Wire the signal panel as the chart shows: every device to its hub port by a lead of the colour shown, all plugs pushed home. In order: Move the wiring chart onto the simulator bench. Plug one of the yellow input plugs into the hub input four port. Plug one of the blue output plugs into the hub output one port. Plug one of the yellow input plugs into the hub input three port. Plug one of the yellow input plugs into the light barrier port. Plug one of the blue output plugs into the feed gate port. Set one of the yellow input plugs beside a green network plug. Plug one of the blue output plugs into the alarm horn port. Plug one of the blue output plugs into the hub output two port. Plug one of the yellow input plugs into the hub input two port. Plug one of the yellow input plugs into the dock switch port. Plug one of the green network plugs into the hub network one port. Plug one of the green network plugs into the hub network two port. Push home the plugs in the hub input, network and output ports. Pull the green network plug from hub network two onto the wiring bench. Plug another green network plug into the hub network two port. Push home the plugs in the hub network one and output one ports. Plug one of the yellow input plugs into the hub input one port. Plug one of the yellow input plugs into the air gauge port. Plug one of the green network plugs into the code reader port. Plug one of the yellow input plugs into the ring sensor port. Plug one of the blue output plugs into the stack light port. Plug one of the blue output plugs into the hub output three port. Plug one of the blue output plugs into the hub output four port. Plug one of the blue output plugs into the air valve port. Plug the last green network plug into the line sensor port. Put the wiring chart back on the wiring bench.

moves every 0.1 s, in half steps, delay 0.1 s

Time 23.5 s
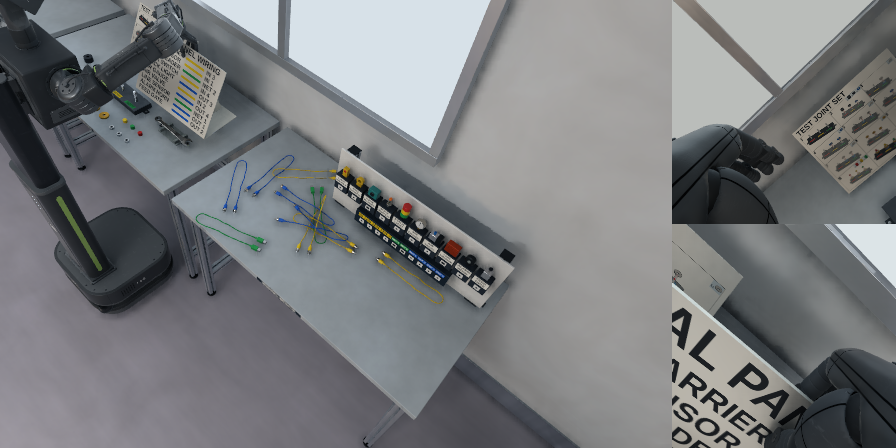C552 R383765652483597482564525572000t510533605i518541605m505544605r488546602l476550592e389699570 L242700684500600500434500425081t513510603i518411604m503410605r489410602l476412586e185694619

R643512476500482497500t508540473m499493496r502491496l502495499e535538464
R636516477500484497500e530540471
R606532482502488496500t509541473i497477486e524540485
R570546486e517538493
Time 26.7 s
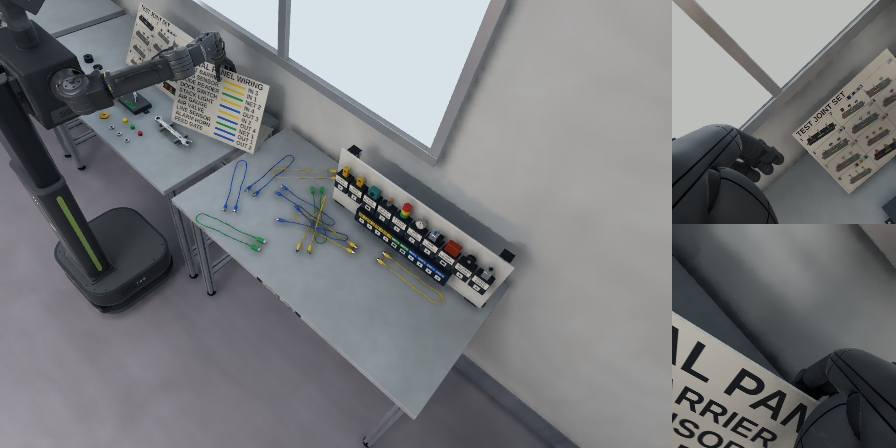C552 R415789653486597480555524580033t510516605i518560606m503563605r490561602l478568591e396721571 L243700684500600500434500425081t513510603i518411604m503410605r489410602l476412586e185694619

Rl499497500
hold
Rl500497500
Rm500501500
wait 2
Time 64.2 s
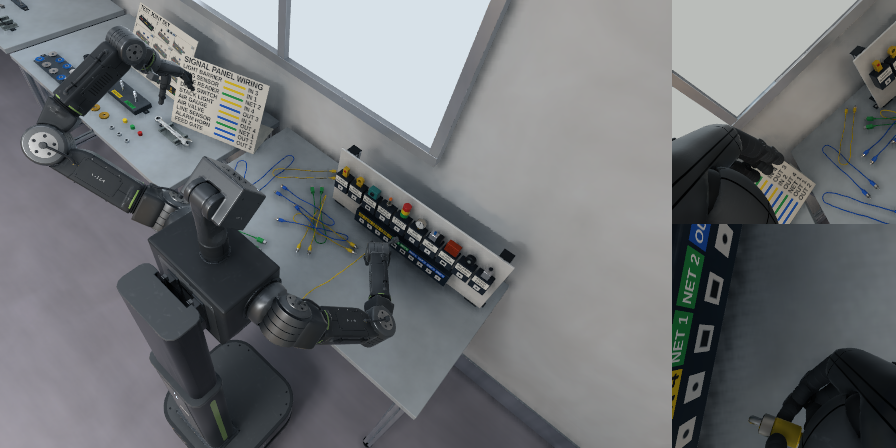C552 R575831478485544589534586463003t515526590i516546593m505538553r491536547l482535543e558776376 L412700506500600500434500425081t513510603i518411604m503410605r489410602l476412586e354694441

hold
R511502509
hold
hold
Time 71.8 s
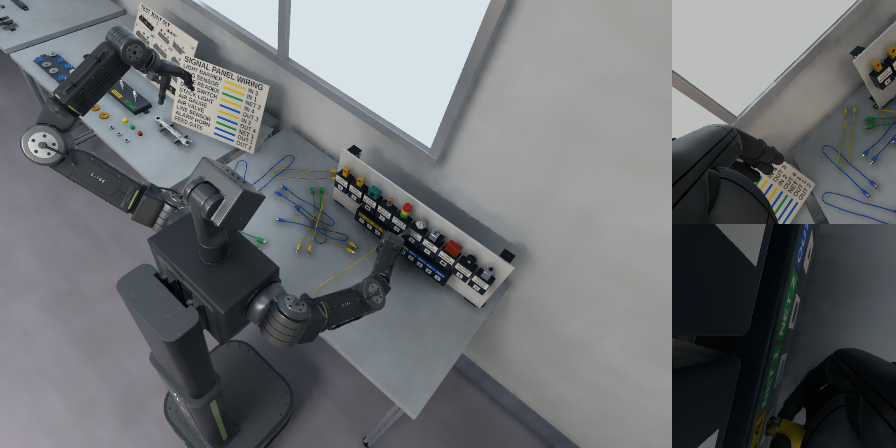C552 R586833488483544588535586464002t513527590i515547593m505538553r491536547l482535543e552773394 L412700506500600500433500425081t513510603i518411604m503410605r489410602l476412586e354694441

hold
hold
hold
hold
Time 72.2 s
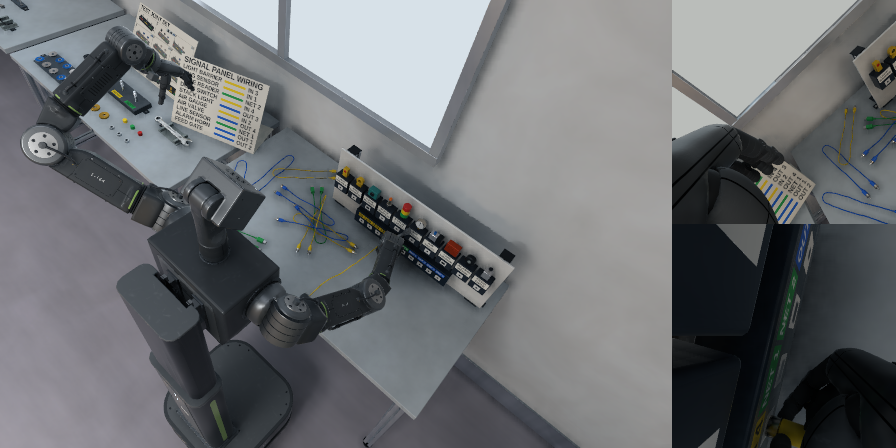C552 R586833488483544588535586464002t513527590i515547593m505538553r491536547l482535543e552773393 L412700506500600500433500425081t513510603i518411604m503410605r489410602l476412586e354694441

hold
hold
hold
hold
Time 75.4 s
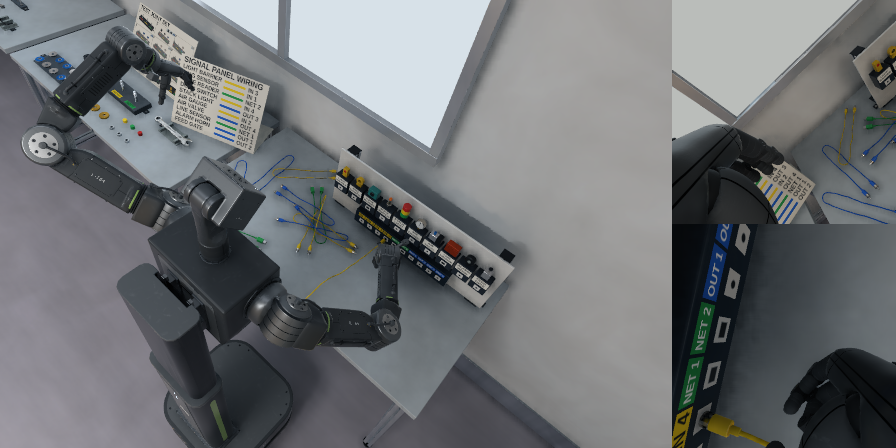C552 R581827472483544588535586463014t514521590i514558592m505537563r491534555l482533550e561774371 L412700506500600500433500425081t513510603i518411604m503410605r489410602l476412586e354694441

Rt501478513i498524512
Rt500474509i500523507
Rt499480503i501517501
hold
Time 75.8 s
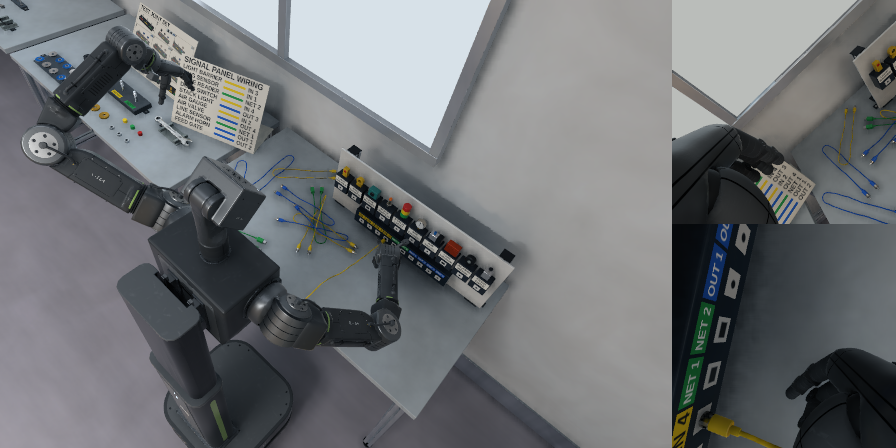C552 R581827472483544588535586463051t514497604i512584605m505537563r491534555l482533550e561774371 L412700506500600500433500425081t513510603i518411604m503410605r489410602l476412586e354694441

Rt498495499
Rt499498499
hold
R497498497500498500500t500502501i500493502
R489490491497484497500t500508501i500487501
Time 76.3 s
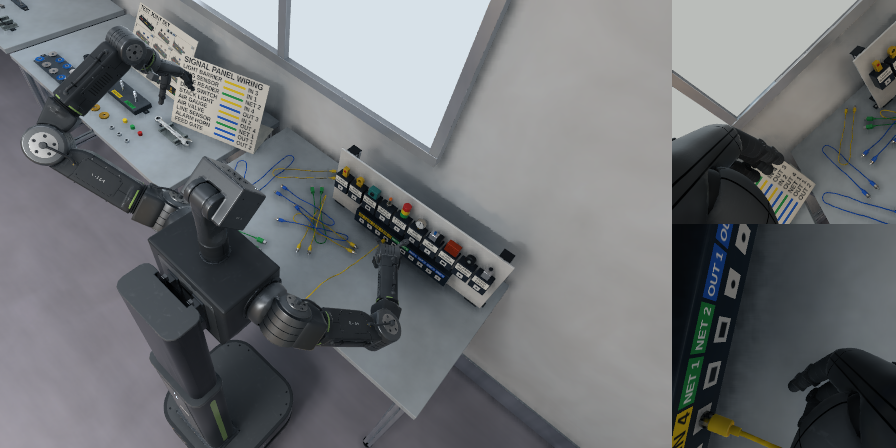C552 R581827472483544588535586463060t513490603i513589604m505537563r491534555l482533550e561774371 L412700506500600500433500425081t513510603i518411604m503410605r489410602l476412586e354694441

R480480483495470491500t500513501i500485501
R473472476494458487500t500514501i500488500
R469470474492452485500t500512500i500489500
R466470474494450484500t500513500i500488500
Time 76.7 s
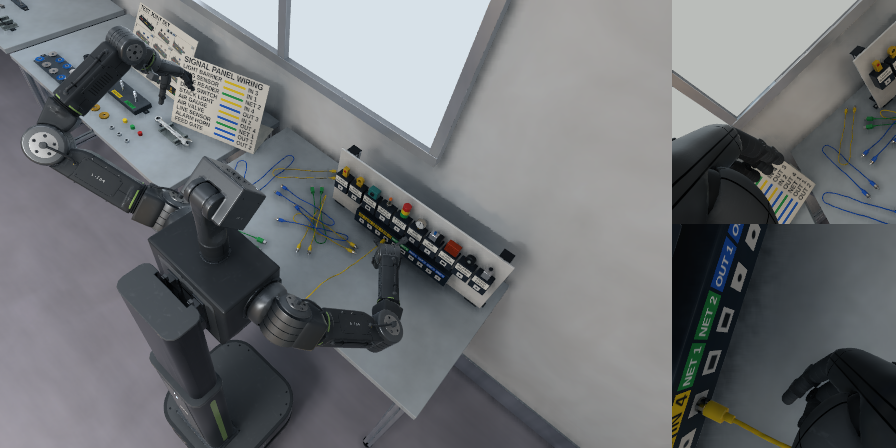C552 R578825471475547585541584466040t513502605i513573605m505537563r491534555l482533550e563772369 L412700506500600500433500425081t513510603i518411604m503410605r489410602l476412586e354694441

R466470474494448484500t500512500i500488500
R465470475494448484500t500510500i500488500
R465470472495448483500t500509500i500495500e517474483
R463472474497448484500t500503500
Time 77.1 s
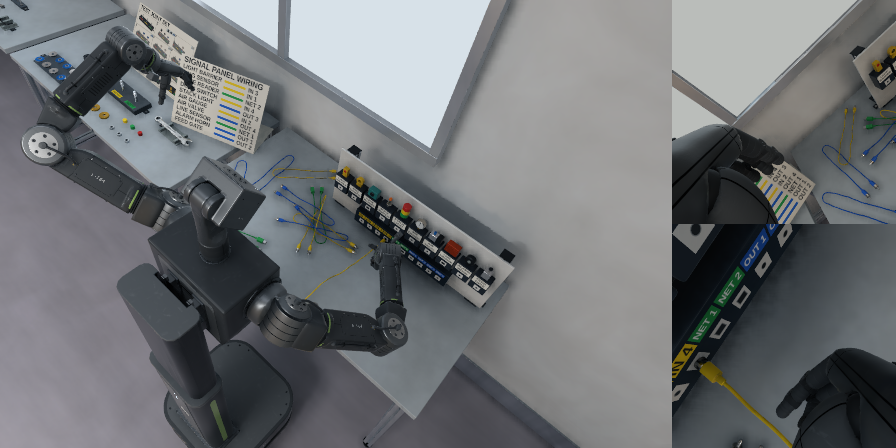C552 R573821467458552574556579476019t513516605i513559606m505537562r491534555l482533550e565770366 L412700506500600500433500425081t513510603i518411604m503410605r489410602l476412586e354694441

R462476472498448483500t501506499i501491498m500500499
R462478472498448483500t500501500i500498500m499500500
R462480472501448483500t500502500i500498500m499500500
R459484472501448483500t500512497i501491497m500500499r500500499l500500499
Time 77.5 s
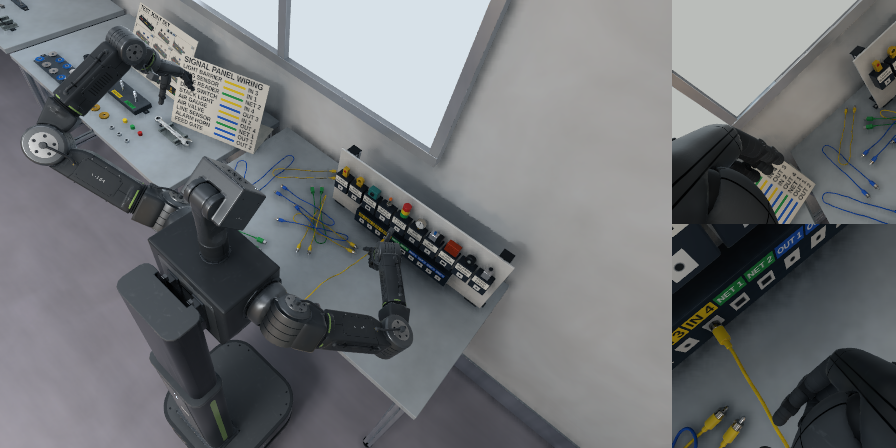C552 R567818462445558560568573492009t513522604i513552605m505537562r491534555l482533550e567766363 L412700506500600500433500425081t513510603i518411604m503410605r489410602l476412586e354694441

R459486472504448483500t500502500i500501500m501500500r500500501l501500500
R458490470504448483500i499504501l500500501
R458492470505448485500m500500501r500500501l500500501
R455494470505450485500
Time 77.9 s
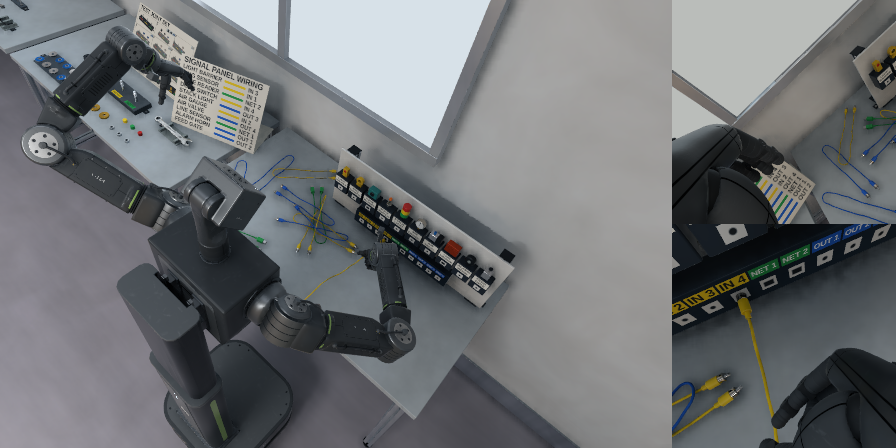C552 R560815458436563545574566512005t513526604i513552605m505537562r491533556l482533550e568765360 L412700506500600500433500425081t513510603i518411604m503410605r489410602l476412586e354694441

R455496470508450485500
R455496470508448485500
R455498470509448486500
R455498470509448486500e504490483
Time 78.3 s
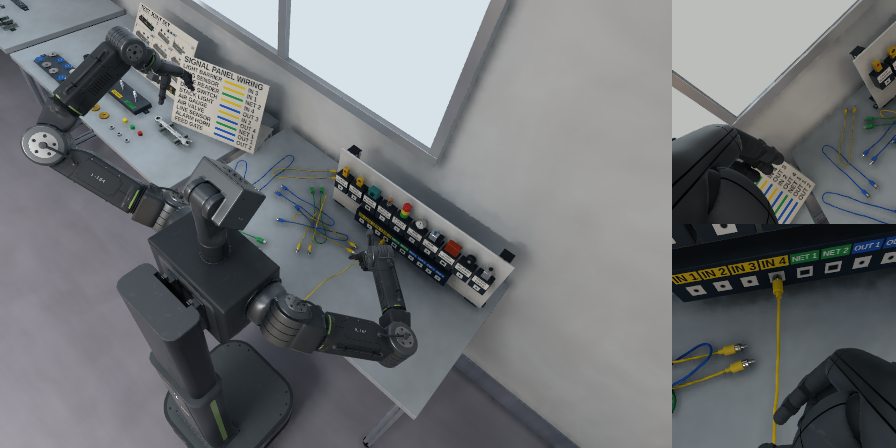C552 R553815453432567529573559534009t513524604i513554605m505537563r491534556l482533550e568764356 L412700506500600500433500425081t513510603i518411604m503410605r489410602l476412586e354694441

R454498469512448487500e504490483
R454498469512448487500
R454498469514450488500
R454498469515450490500
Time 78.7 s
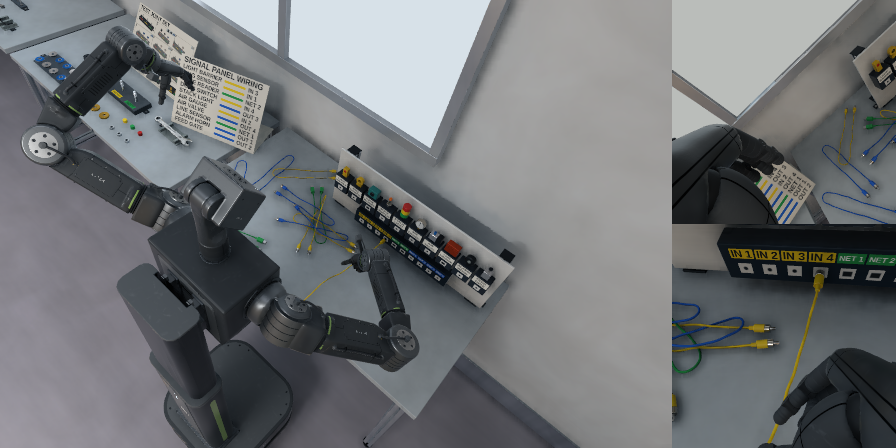C552 R547815448431571514565552556009t513524604i513554605m505537563r491534556l482533550e569763354 L412700506500600500433500425081t513510603i518411604m503410605r489410602l476412586e354694441

R454500469513450491500
R454502469515448492500
R452502470515448492500
R455504470516448494500
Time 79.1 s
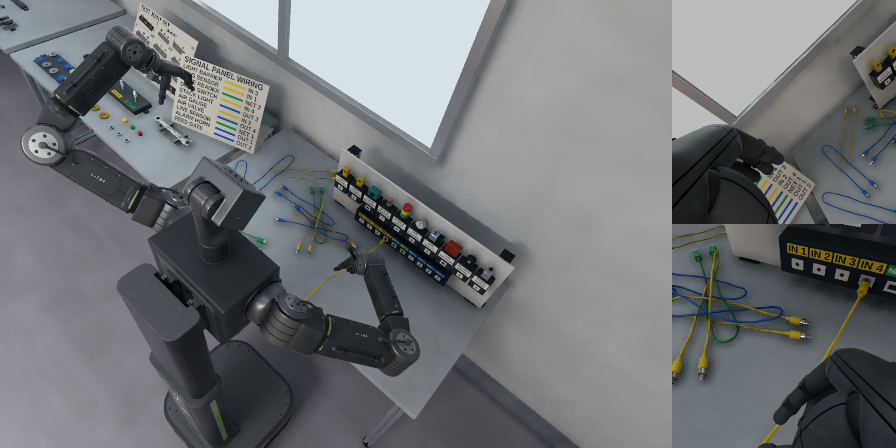C552 R540815444433574501550544575009t513524604i513554605m505537563r491534556l482533550e569762351 L412700506500600500433500425081t513510603i518411604m503410605r489410602l476412586e354694441

R455506470517448495500
R458510470517448495500
R458514470519450497500
R458516470517450498500
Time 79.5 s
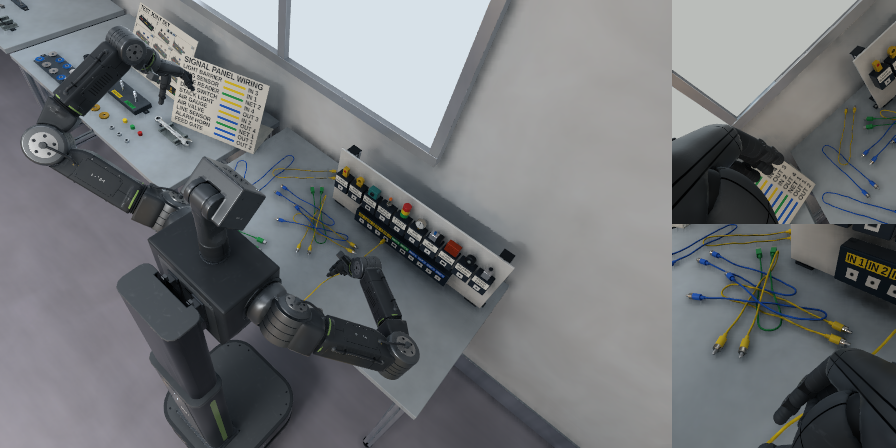C552 R533816439437577490529535589009t513524604i513554605m505537563r491534556l482533550e568763349 L412700506500600500433500425081t513510603i518411604m503410605r489410602l476412586e354694441

R456518472518450500500
R455520470517448501500
R456522472517448501500
R458524470518448503500
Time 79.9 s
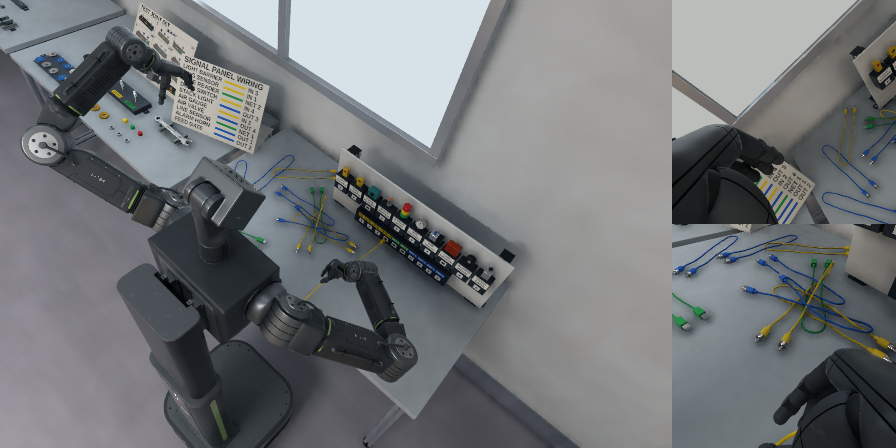C552 R527819435442579481504526596009t513524604i513554605m505537563r491534556l482533550e568765349 L412700506500600500433500425081t513510603i518411604m503410605r489410602l476412586e354694441

R459526472518450503500
R461528473518450505500
R463530476517450507500
R470534481517448507500e490524525
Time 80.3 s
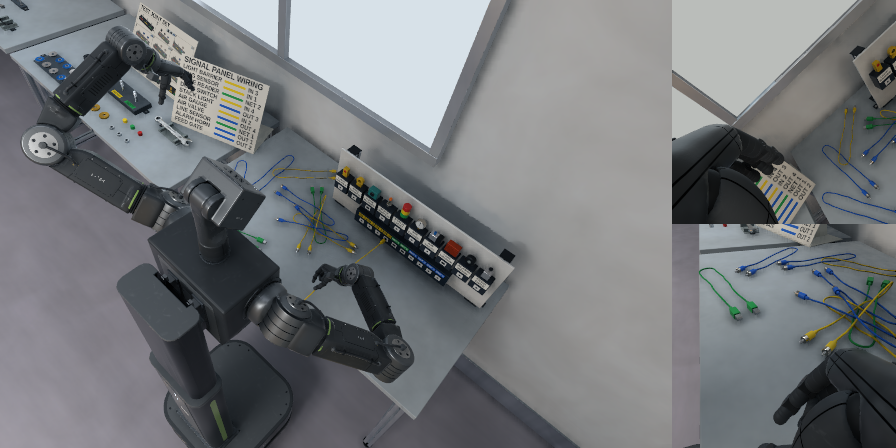C552 R520823430447580473478517596009t513524604i513554605m505537563r491534556l482533550e566768349 L412700506500600500433500425081t513510603i518411604m503410605r489410602l476412586e354694441

R477538486515448508500
R486544491515448508500
R492548494515450511500
R495544497514456509500
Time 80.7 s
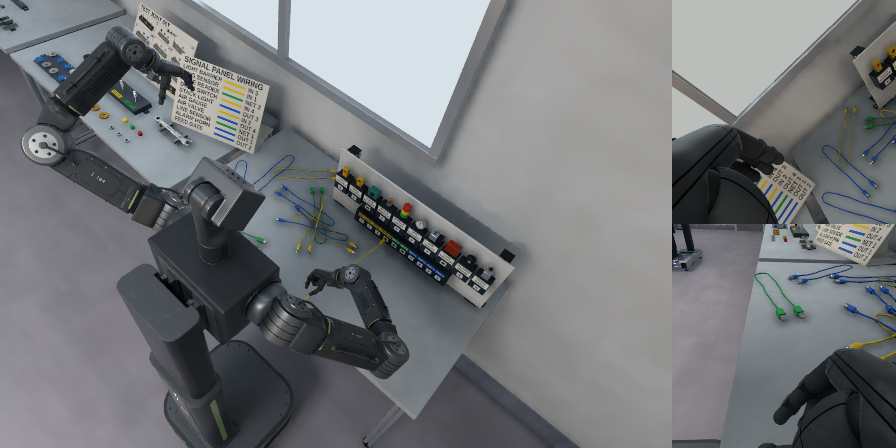C552 R517829428452581466452508587009t513524604i513554605m505537563r491534556l482533550e564772354 L412700506500600500433500425081t513510603i518411604m503410605r489410602l476412586e355694441

R497536497509466508500
R499522498507478505500
R499512498
hold
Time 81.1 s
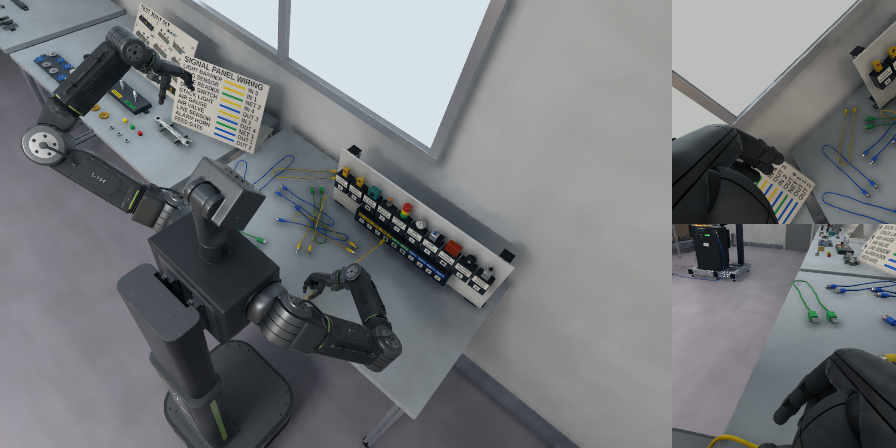C552 R516835428455581461435501576009t513524604i513554605m505537563r491534556l482533550e561777359 L412700506500600500433500425081t513510603i518411604m503410605r489410602l476412586e354694441

hold
hold
hold
R480506486
R462512475
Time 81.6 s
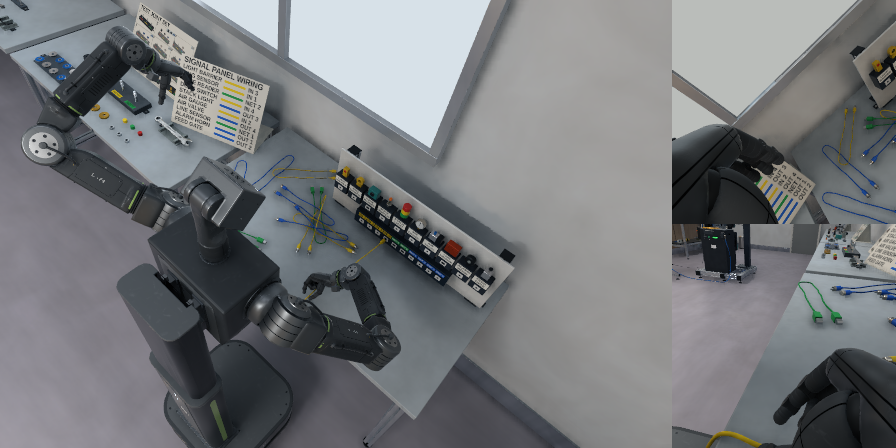C552 R516836428456581461434500575009t513524604i513554605m505537563r491534556l482533550e561777360 L412700506500600500434500425081t513510603i518411604m503410605r489410602l476412586e354694441

R454522469
R456528472
R472534480
R482534489
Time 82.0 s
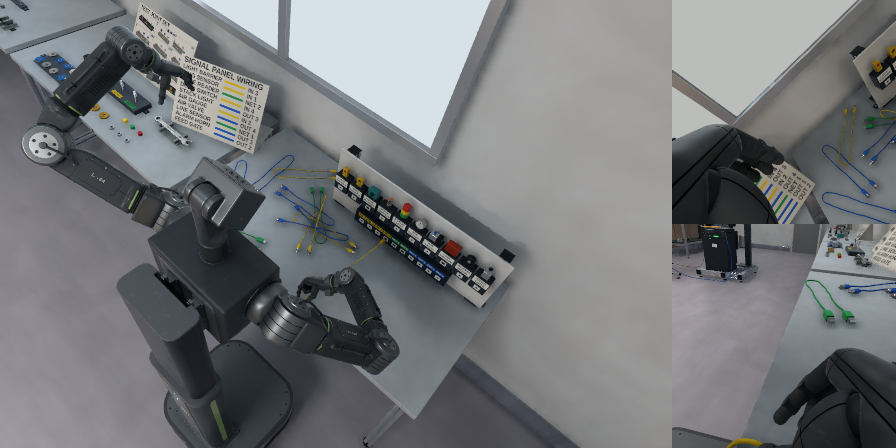C552 R511838424456581461434500575009t513524604i513554605m505537563r491534556l482533550e560779357 L412700506500600500433500425081t513510603i518411604m503410605r489410602l476412586e354694441

R493530495
R497524497
R500516497
hold
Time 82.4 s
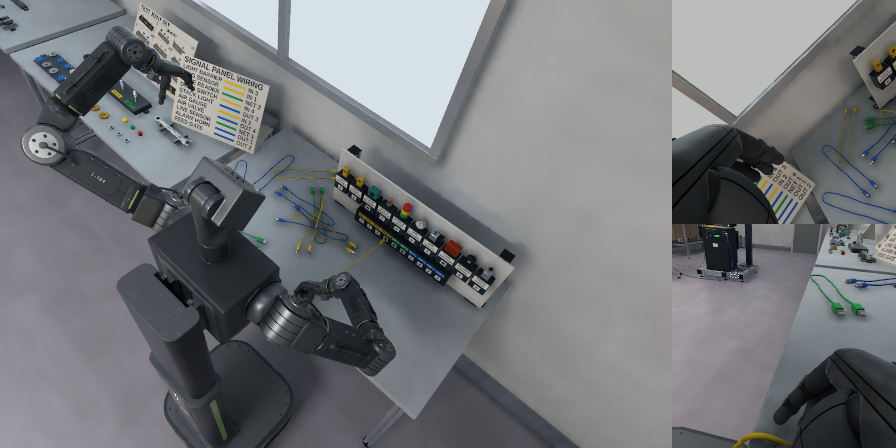C552 R508843423456581461434500575009t513524604i513554605m505537563r491534556l482533550e558781357 L412700506500600500434500425081t513510603i518411604m503410605r489410602l476412586e355694441

hold
Rt499503500i500497500
Rt499505500i500495500
Ri500494500
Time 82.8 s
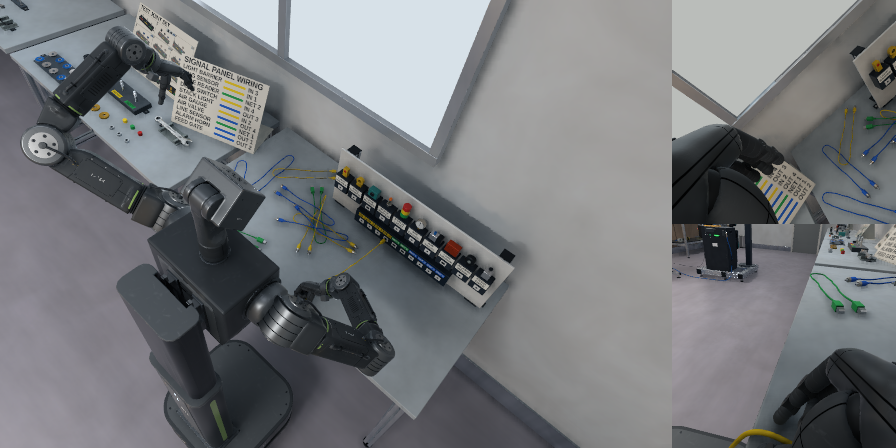C552 R508844423456581461434500575008t513524604i513554606m505537563r491534556l482533550e558781357 L412700506500600500434500425081t513510603i518411604m503410605r489410602l476412586e355694441

Rt499505500i500493500
Rt499505500i501493500
Rt499505500i501492499
Rt499505500i501491498
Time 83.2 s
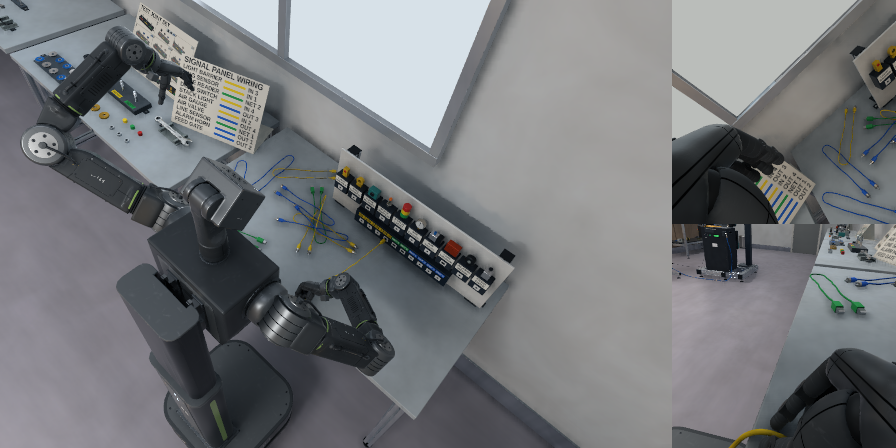C552 R508844423455581461434500575001t513529605i513549607m505537563r491534556l482533550e558781358 L412700506500600500434500425081t513510603i518411604m503410605r489410602l476412586e355694441

Rt499506500i501493498
Rt499506499i501494498
Ri501496499
Rt499511496i502489496m500500499r500500499l500500499
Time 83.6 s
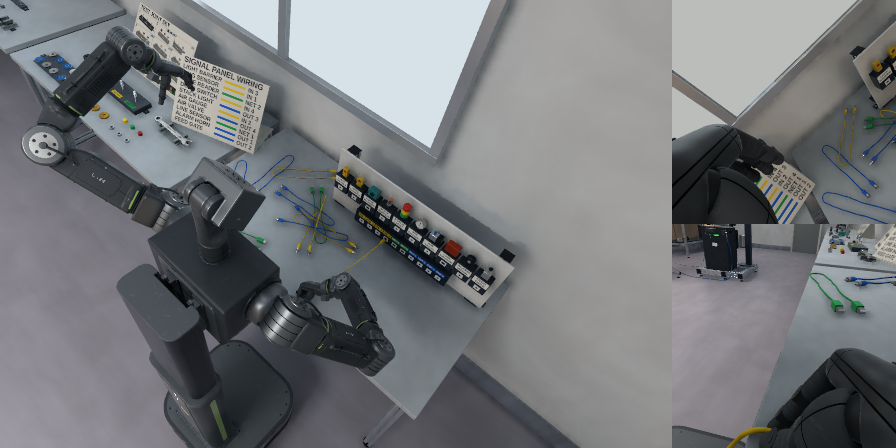C552 R509844423456581461434500575000t514532606i514544606m505537563r491534556l482533550e558781357 L412700506500600500433500425081t513510603i518411604m503410605r489410602l476412586e355694441

Rt500517493i503482492m500500497r500500497l501500498
Rt501521491i504479490
Rm500500497l501501498
Rm500500497r500500498l501500498
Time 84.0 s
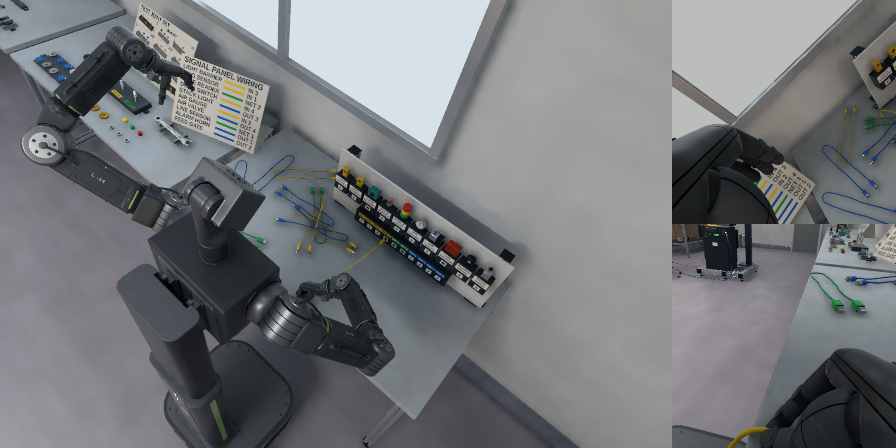C552 R509844423456581461434500575000t515534605i514543605m505537560r491534554l482533549e558781357 L412700506500600500433500425081t513510603i518411604m503410605r489410602l476412586e355694441

Rt500519492r500500498
Rm500500497r500500498l500500498
Rr500500498l500500498
Rm500500498r500500498
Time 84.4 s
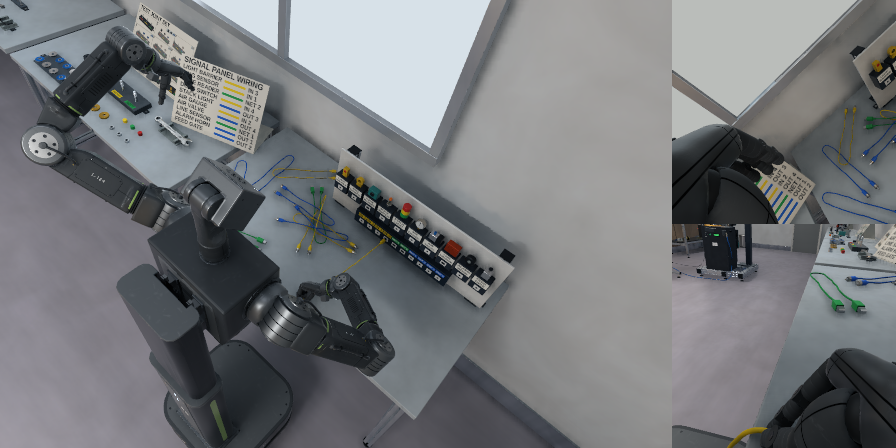C552 R509844423456581461434500575000t515534605i514542605m505537557r492533552l483533547e558781357 L412700506500600500433500425081t513510603i518411604m503410605r489410602l476412586e355694441

Rm500500498r500500498l500500498
Rm500500498r500501498
Rl500501499
Rm500501498r500501499l500501499
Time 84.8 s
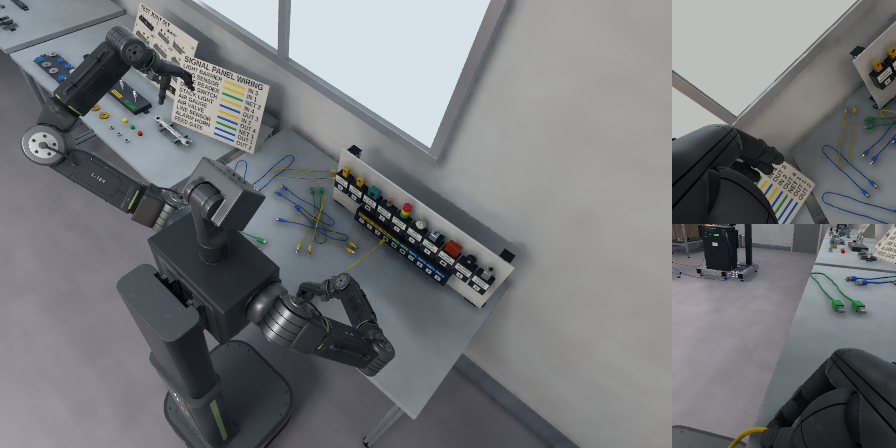C552 R509844423456581461434500575000t515534605i514542605m505537554r492534549l482533544e558781357 L412700506500600500433500425081t513510603i518411604m503410605r489410602l476412586e355694441

Rr500501499
Rl500501499
Rr500501499
hold
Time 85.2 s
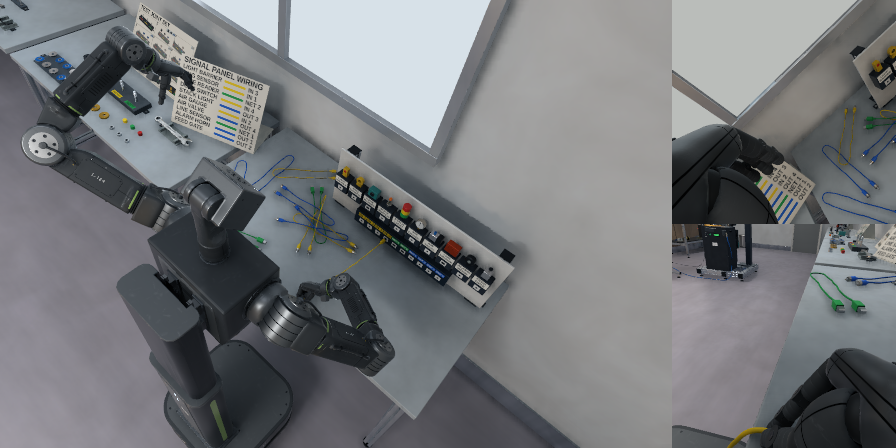C552 R509844423456581461434500575000t515534605i514542605m505538552r492535548l482534543e558781357 L412700506500600500433500425081t513510603i518411604m503410605r489410602l476412586e355694441

Rr500501499
R503492500500504500500
R511480504500512500500
R526474512502522499500t500518492
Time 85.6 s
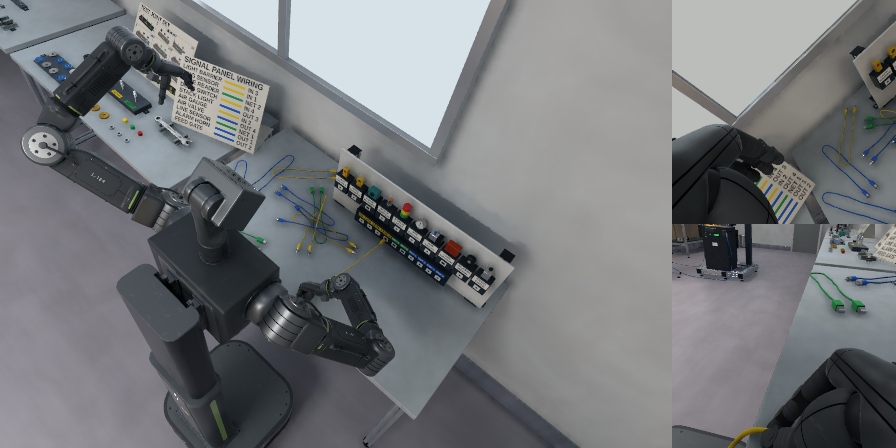C552 R509844423456581461434500575000t514534605i514542605m505538552r492536547l482535543e558781357 L412700506500600500433500425081t513510603i518411604m503410605r489410602l476412586e355694441

R544480520502528499500t499513495i502486494e514480482
R558488526500530500500t499509497i502490497
R567496531500532500500m500500501
R570498531501532502500
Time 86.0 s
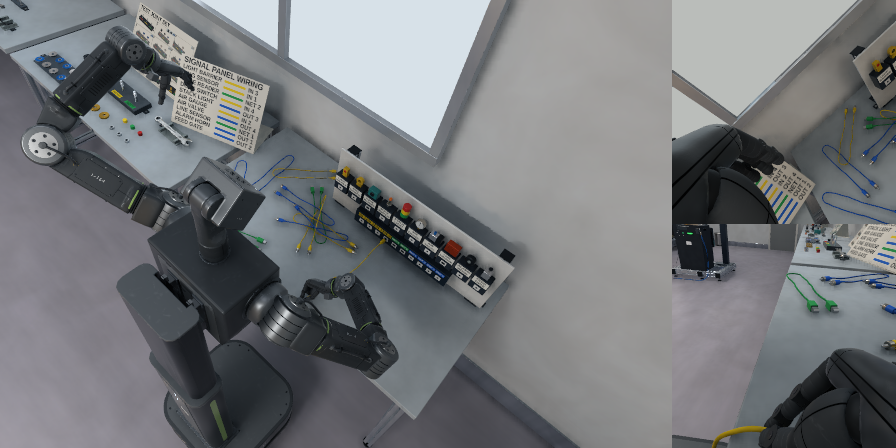C552 R514841426452581467444500583000t516534605i517543606m505538552r492536547l482535543e560779355 L412700506500600500434500425081t513510603i518411604m503410605r489410602l476412586e354694441

R572498533500532500500t498511496i500490496
R572500527500532500500t498512496
R576500523500534500500
R580500512502536499500t499512496r500500501
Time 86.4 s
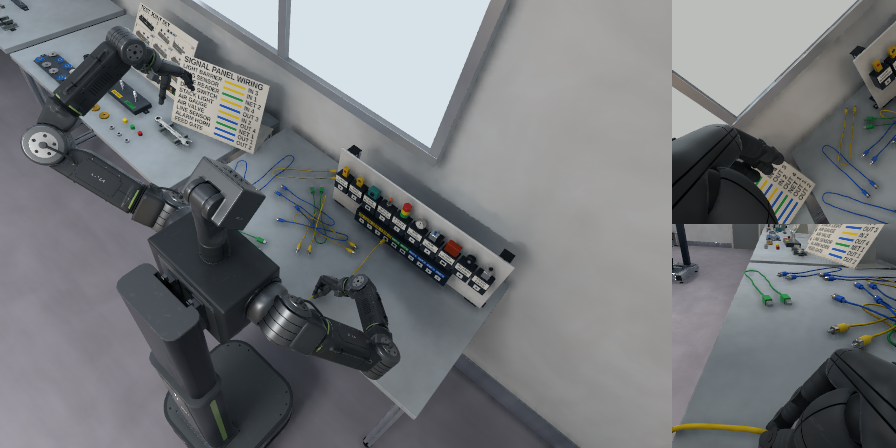C552 R524841431446581475458500591000t514533605i514542605m505538553r492536547l482535543e560778354 L412700506500600500433500425081t513510603i518411604m503410605r489410602l476412586e354694441

R588498500502536499500
R591498489502538499500
R595500481500538500500
R594502476500538500500e507482462
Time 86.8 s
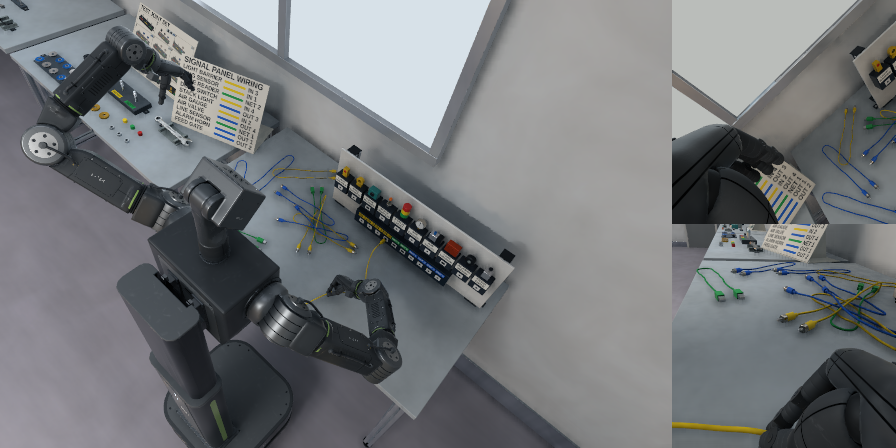C552 R537841433443581486476500597000t514533605i514542605m505538553r492536548l482535543e561776350 L412700506500600500433500425081t513510603i518411604m503410605r489410602l476412586e354694441

R591504476500538500500e506482465
R571510480500530500500
R545516487i502490496
R520518493t499509497i501493498m500499501l500500501
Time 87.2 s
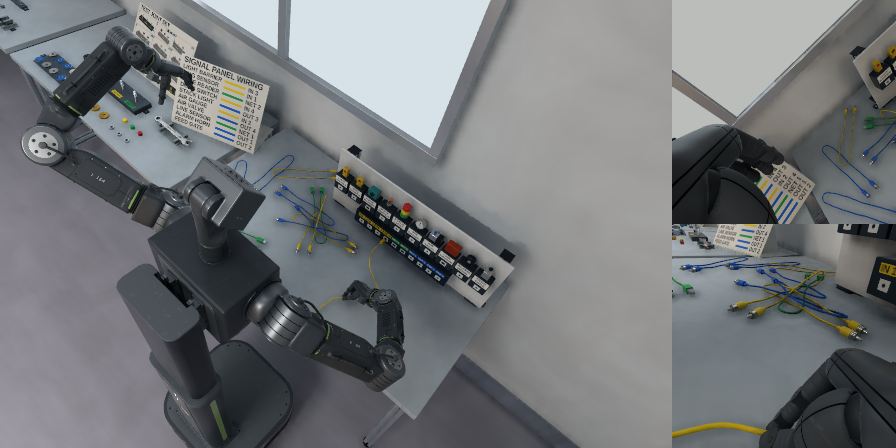C552 R551841430441581497495500600000t514533605i514542605m505538553r492536548l482535543e562774345 L412700506500600500434500425081t513510603i518411604m503410605r489410602l476412586e354694441

Rt499499499i500504500m500499504r500500501l500499503
Rt498490499i498514501m500499507r500498506l501498506
Rt498489499i498518501m500500508r500499504l500499504
Rt499490500i499514499m500500505
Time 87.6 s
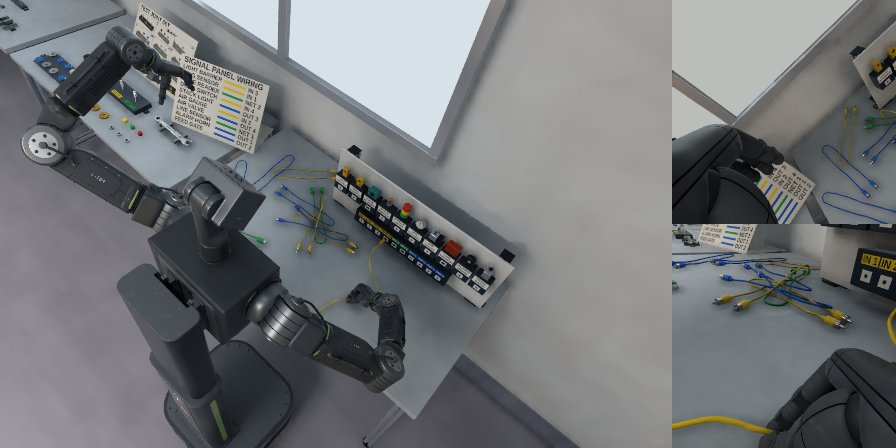C552 R553844430441581499499500600000t513530605i514545606m505537557r492535550l482533546e561775345 L412700506500600500433500425081t513510603i518411604m503410605r489410602l476412586e354694441

Rt500495500i500506499r500500502l500500501
hold
Rl500500501
Rr500500502l500500501
hold
R506480498l501500501
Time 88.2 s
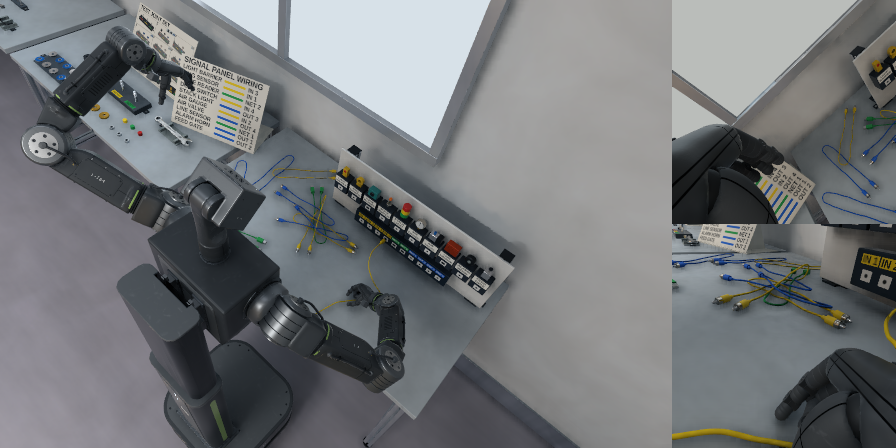C552 R553844430441581499499500600014t513520604i513558605m505537562r492534554l482533549e561775345 L412700506500600500433500425081t513510603i518411604m503410605r489410602l476412586e354694441

R517456498
R526432499
R530422498r500499500
R523434499
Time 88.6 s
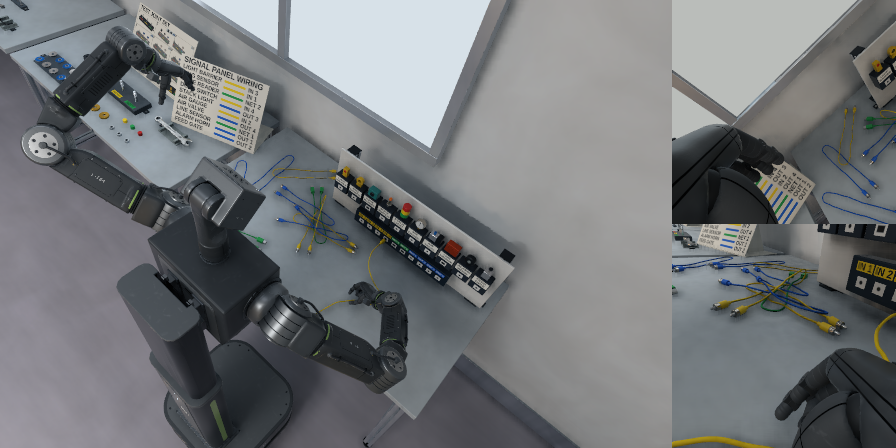C552 R555839430441581499499500600014t513520604i513558605m505537562r492534556l482533550e563773343 L412700506500600500433500425081t513510603i518411604m503410605r489410602l476412586e354694441

R514456498
hold
hold
hold
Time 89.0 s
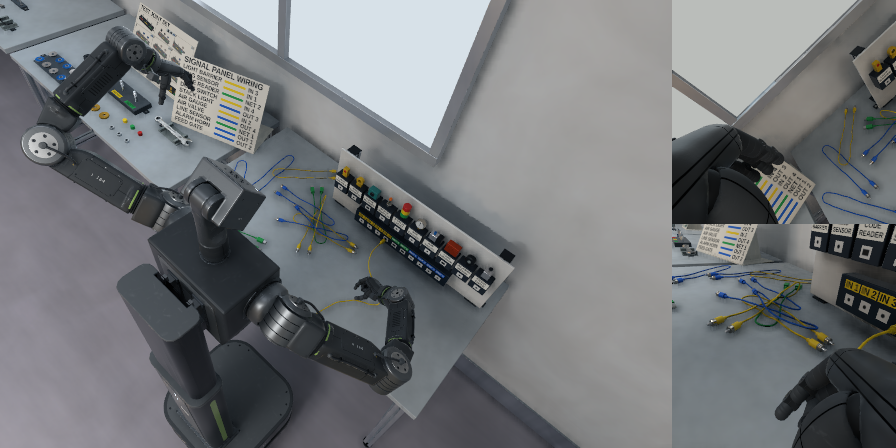C552 R558831429441581499499500600014t513520604i513558605m505537562r492533556l482533550e564769342 L412700506500600500433500425081t513510603i518411604m503410605r489410602l476412586e354694441

hold
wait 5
R499470498
R499446498
R499446498
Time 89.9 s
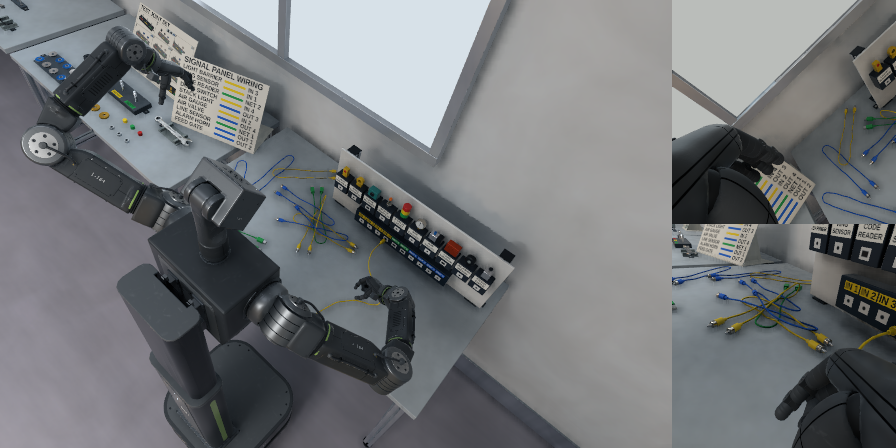C552 R558830429441581499499500600014t513520604i513558605m505537562r492533556l482533550e565768341 L412700506500600500433500425081t513510603i518411604m503410605r489410602l476412586e354694441

R499464498
hold
hold
hold
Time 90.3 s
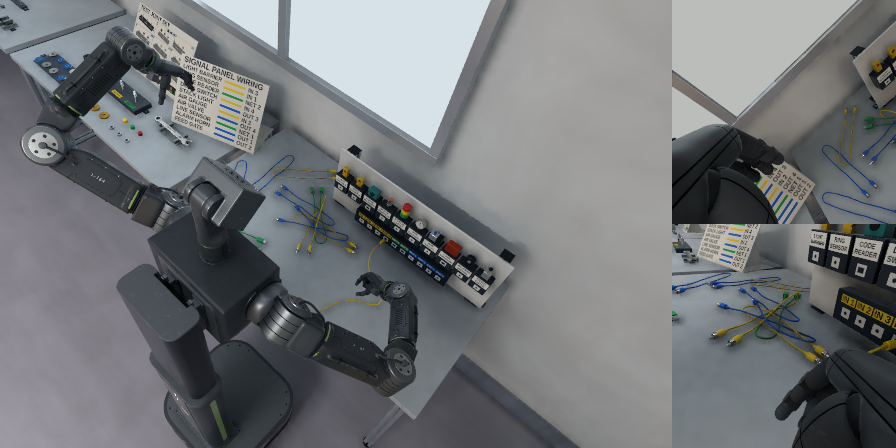C552 R558824430441581499499500600014t513520604i513558605m505537562r492533556l482533550e566765340 L412700506500600500433500425081t513510603i518411604m503410605r489410602l476412586e354694441

R499498498
hold
B502506500
B506517500
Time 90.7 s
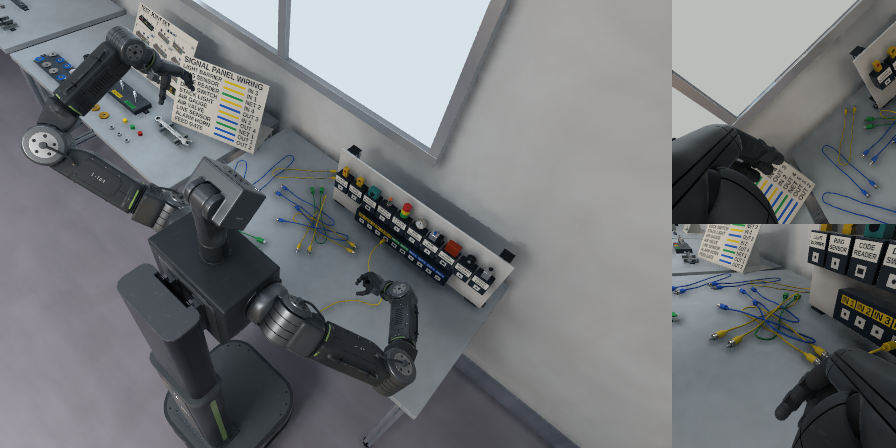C552 R558823430441581499499500600014t513520604i513558605m505537562r492533556l482533550e566765340 L412700506500600500433500425081t513510603i518411604m503410605r489410602l476412586e354694441

B511531500
B516542500
B519551500
B522558500
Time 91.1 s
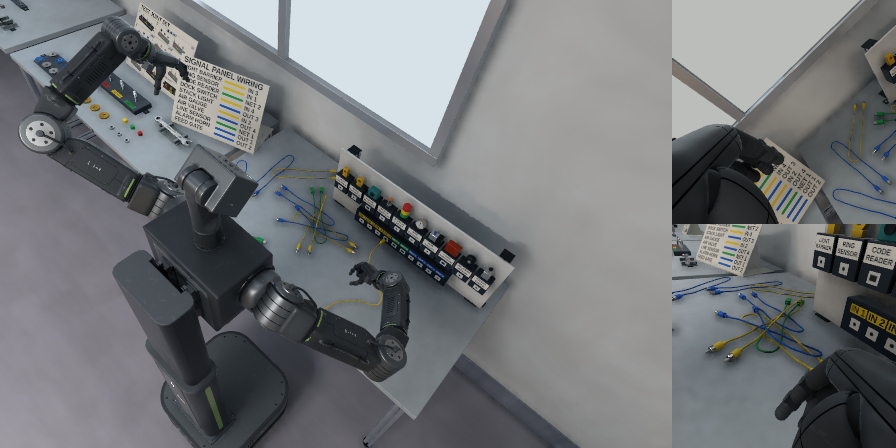C552 R551823442441581499499500600014t513520604i513558605m505537562r492533556l482533550e560765350 L406700518500600500433500425081t513510603i518411604m503410605r489410602l476412586e349694452

B523562500
B523562500
B522559500
B520554500
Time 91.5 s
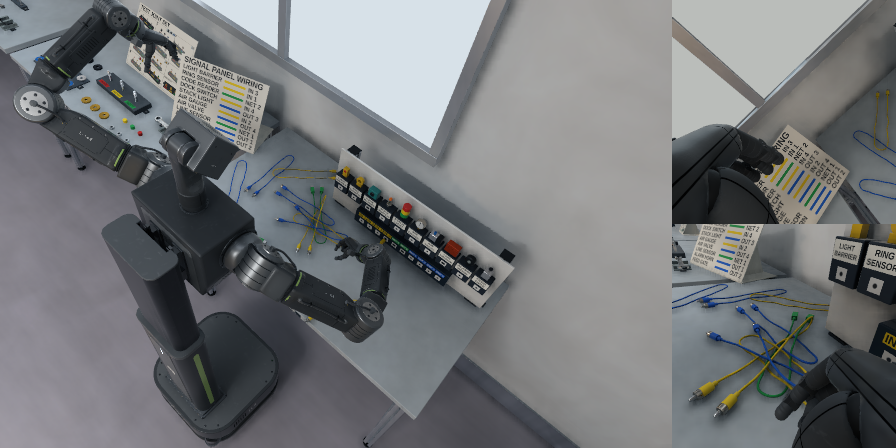C552 R539823466441581499499500600014t513520604i513558605m505537562r492533556l482533550e548765373 L393700543500600500434500425081t513510603i518411604m503410605r489410602l476412586e337694475

B517546500
B513536499
B509524500
hold
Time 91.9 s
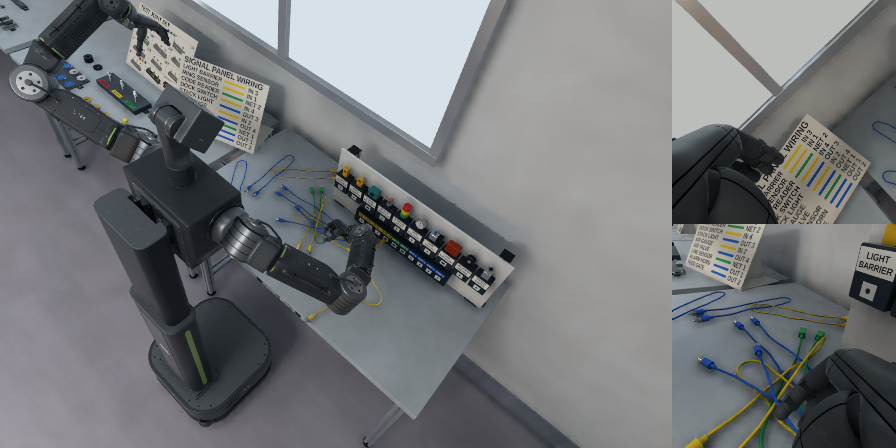C552 R529823483441581499499501600014t513520604i513558605m505537562r492533556l482533550e538765391 L383700560500600499433500425081t513510603i518411604m503410605r489410602l476412586e327694493

hold
hold
hold
hold
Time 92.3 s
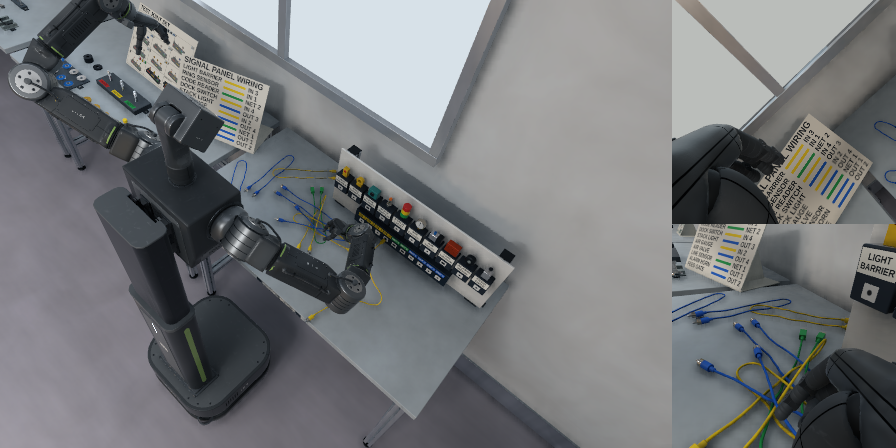C552 R530823483441581499499500600014t513520604i513558605m505537562r492533556l482533550e537765394 L384699559500600500433500425081t513510603i518411604m503410605r489410602l476412586e326694495

hold
hold
hold
hold
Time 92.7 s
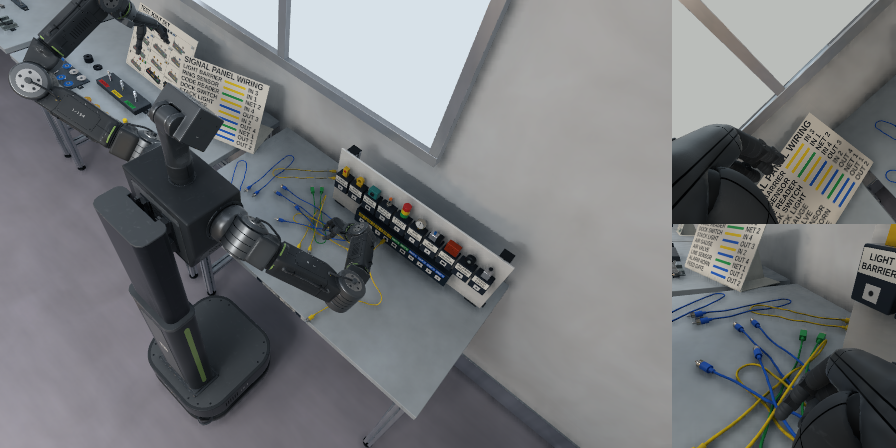C552 R529823484441581499499500600014t513520604i513558605m505537562r492533556l482533550e537765394 L383700561500600500433500425081t513510603i518411604m503410605r489410602l476412586e326694496

hold
hold
hold
hold
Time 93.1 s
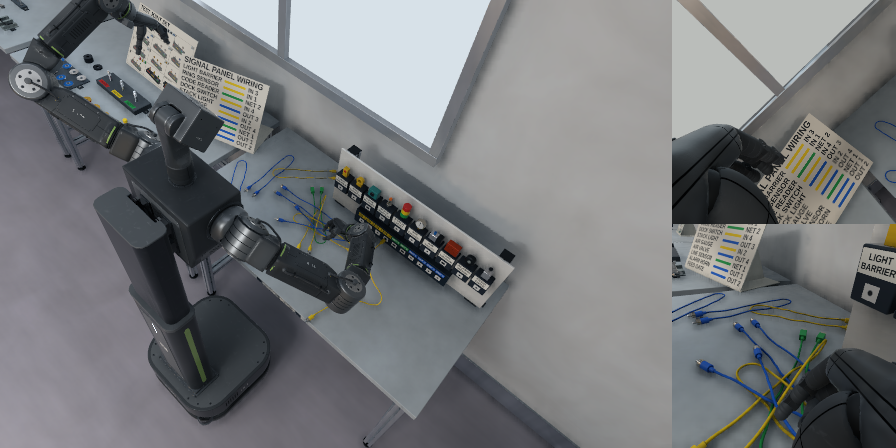C552 R529823484441581499499500600014t513520604i513558605m505537562r492533556l482533550e537765394 L383700560500600500433500425081t513510603i518411604m503410605r489410602l476412586e326694495

Rt500498501i499504501
Rt500489502i499513502
Rt500478501i499524500
Rt500474498i500525497
